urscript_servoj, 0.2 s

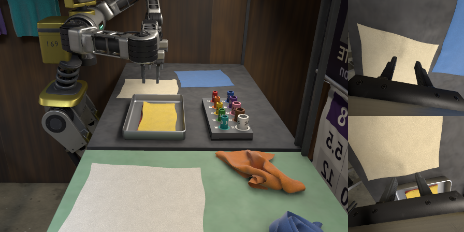R joints 90 39 -88 129 92 -93 4, 312 -111 75, 0 -2 -100, 100 -6 0, 45. L joints 122 24 -120 121 -71 63 -9, 334 69 79, 0 -1 -100, 100 -7 0, 45. Torso joints 369. Base. Camera 322 -1394 507, 6 91 -42, 100 -6 1
servoj([1.5739, 0.6845, -1.5290, 2.2597, 1.6010, -1.6228, 0.0668]) # right
rq_move(151) # right
servoj([2.1272, 0.4214, -2.0873, 2.1191, -1.2423, 1.0976, -0.1502]) # left
rq_move(151) # left
set_torso([0.369])
set_base([0.000, 0.000, 0.0000])

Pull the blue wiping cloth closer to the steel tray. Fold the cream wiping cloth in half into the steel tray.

servoj([1.5674, 0.6801, -1.5342, 2.2533, 1.5914, -1.6191, 0.0645]) # right
servoj([2.1187, 0.4236, -2.0970, 2.1369, -1.2650, 1.0841, -0.1318]) # left
set_base([0.000, 0.000, -0.0006])
